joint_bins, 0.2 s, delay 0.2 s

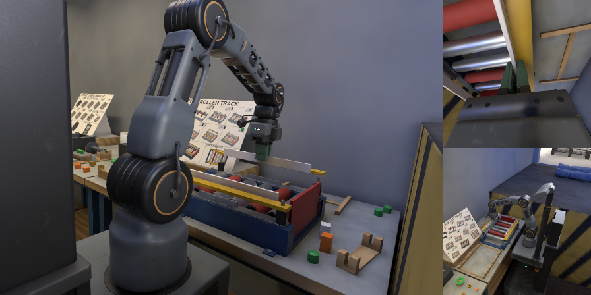R joints 0 13 102 0 65 -90, 484 1 146, 0 1 -100, 100 0 0, 6. Torso joints 434. Base. Camera -223 -362 299, 79 59 -17, 60 -80 6

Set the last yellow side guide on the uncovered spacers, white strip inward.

128 129 129 127 126 128 0 128 128 128 128
